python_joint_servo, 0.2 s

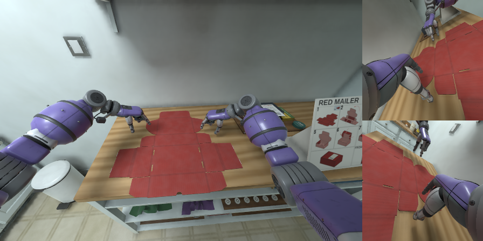R joints 66 24 -14 68 69 -82 -59, 602 -183 50, 8 15 -99, 41 90 17, 41, tips 15 9 126, 16 85 128, 7 44 72, -10 40 64. L joints 84 37 -54 65 98 -63 -53, 618 162 79, 7 -15 -99, -41 90 -17, 49, tips 15 -2 127, 15 -89 128, 6 -44 73, -10 -40 65. Torso joints 453. Base. Head -4 40. Camera 162 -6 488, 76 -5 -64, -7 -100 0
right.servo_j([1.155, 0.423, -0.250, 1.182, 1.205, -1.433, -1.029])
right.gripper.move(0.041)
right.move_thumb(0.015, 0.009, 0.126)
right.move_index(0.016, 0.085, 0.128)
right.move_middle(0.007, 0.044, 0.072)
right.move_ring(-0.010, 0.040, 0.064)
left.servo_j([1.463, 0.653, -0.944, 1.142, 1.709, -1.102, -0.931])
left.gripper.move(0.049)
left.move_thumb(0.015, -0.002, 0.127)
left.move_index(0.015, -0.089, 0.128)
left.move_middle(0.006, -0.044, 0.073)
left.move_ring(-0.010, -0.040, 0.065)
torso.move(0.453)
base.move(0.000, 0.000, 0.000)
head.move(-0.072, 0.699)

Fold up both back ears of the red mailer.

right.gripper.move(0.054)
right.move_thumb(0.015, 0.002, 0.124)
right.move_index(0.015, 0.093, 0.126)
right.move_middle(0.007, 0.043, 0.075)
right.move_ring(-0.010, 0.040, 0.066)
left.servo_j([1.466, 0.670, -0.979, 1.158, 1.733, -1.076, -0.932])
left.gripper.move(0.059)
left.move_thumb(0.015, 0.002, 0.125)
left.move_index(0.015, -0.096, 0.125)
left.move_middle(0.006, -0.044, 0.075)
left.move_ring(-0.010, -0.040, 0.066)
